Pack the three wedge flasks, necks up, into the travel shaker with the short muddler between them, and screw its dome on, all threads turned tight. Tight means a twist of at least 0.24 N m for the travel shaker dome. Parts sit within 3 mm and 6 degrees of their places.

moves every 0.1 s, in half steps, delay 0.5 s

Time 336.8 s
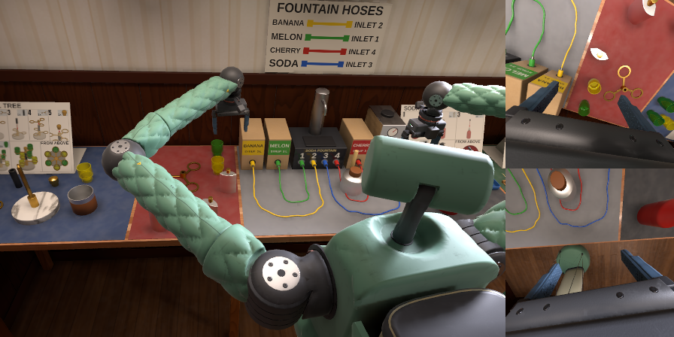C538 R656676500499600500598501520110e753601421 L498693556499600500402499480110e424655452

hold
hold
R506500500 L504498499500498500460 B500500500
L491502486500492500460
L477508472500482500460
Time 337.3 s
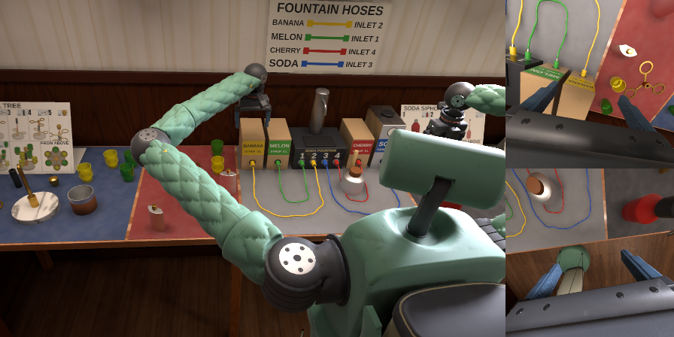C538 R666675499500600500599500516110e760600417 L510693562500600500401500484110e433655462

L464514457500468500460
L457516450500456500474
L455520446500446500500
L457526444500438500500
L461528448500436500500
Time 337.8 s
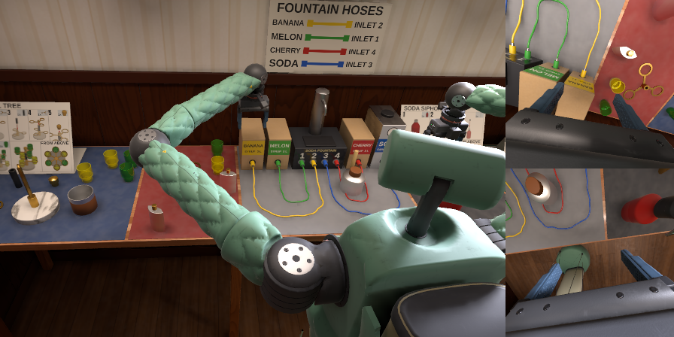C538 R667676500499600500599501516110e761601417 L509694560500600500403500477070e431656460

L465528452500436500500e470510459
L471528461500438500500
L473530465500436500500
L475534468500436500500
L477538472500436500500
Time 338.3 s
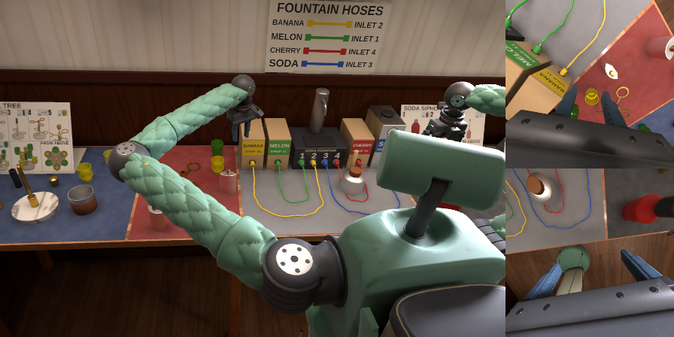C538 R667676500500600500599500516110e761601417 L497701546499600500427500432044e420659447

L483540480501442499500
L490542485500450500500
L494536489500462500500
L497526494500474500500e503510506
L497512497500488500500e503502506
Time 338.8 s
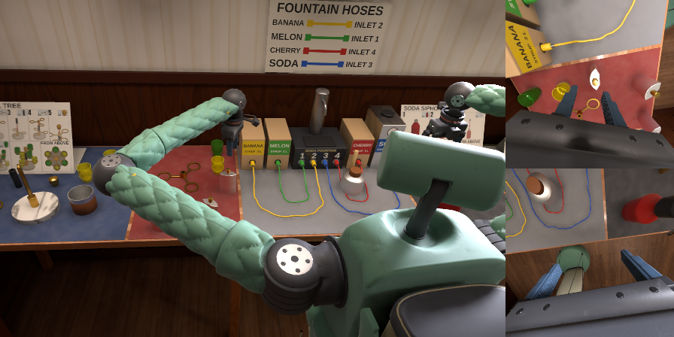C538 R667676500500600500599500516110e761601417 L490710538499600500478500403044e413662438

L500502497
hold
hold
hold
hold
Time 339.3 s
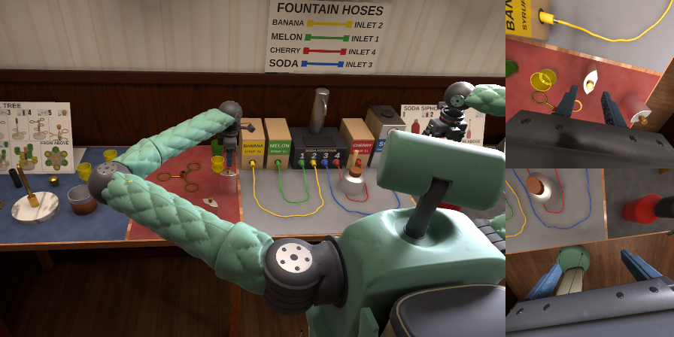C538 R667676500500600500599500516110e761601417 L489719536499600500509500400044e412665435

L497496497
hold
L499496496
hold
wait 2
L497514497
